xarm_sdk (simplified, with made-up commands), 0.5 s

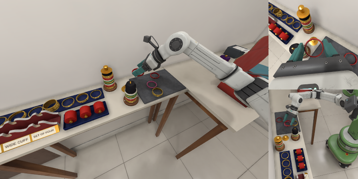R 834 -159 1065, 62 34 -71, 48 -88 1, 67. Base. Camera 504 143 1373, 53 -45 -72, -64 -77 0
arm.set_servo_cartesian([834.1, -159.3, 1065.5, 179.6, -44.8, 29.2])
arm.set_gripper_position(605)
base.move(0.0, 0.0, 0.0)

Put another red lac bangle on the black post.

arm.set_servo_cartesian([803.1, -81.0, 1072.6, 179.9, -44.8, 29.2])
arm.set_gripper_position(580)
base.move(0.0, 0.2, 0.0)
